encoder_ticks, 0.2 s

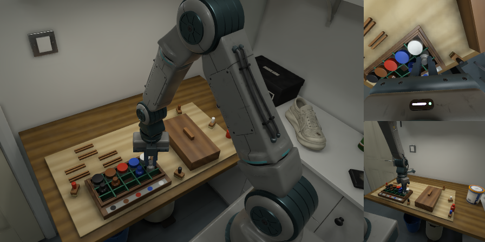R joints -3 35 -2 123 3 22 35, 473 10 71, 0 0 -100, -59 -81 0, 15. Torso joints 566. Base. Camera -8 389 787, 52 -55 -65, -67 -74 9
2014,2446,2027,3453,2082,2293,2447,15,566,0,0,2048

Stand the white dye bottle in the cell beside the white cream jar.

2014,2450,2028,3452,2082,2290,2447,11,566,0,0,2048
